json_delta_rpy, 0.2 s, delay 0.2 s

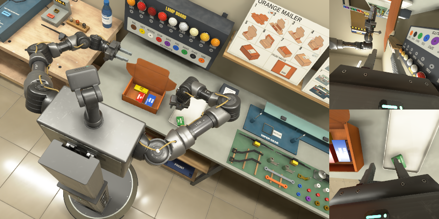R 498 -262 111, 12 4 -99, 25 -97 0, 52. L 590 118 252, 3 -100 0, 100 3 1, 40. Base. Camera -244 -242 1369, 48 3 -88, 38 -91 18

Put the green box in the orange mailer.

{"right": {"position": {"x": -1.4, "y": -4.8, "z": -0.9}, "rotation": {"roll": 0.0, "pitch": 0.4, "yaw": 1.4}}}
